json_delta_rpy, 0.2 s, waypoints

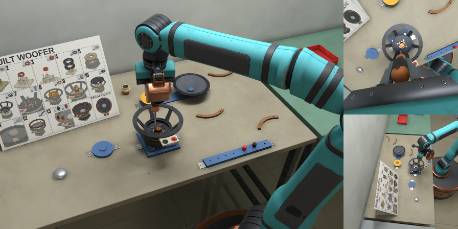R 382 281 218, 4 -1 -100, -12 -99 1, 33. Camera -450 467 901, 72 -21 -66, -25 -97 3

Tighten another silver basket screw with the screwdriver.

{"arm": {"position": {"x": 1.4, "y": 1.7, "z": -2.1}, "rotation": {"roll": -0.1, "pitch": 0.0, "yaw": -31.5}, "grip": 0.21}}
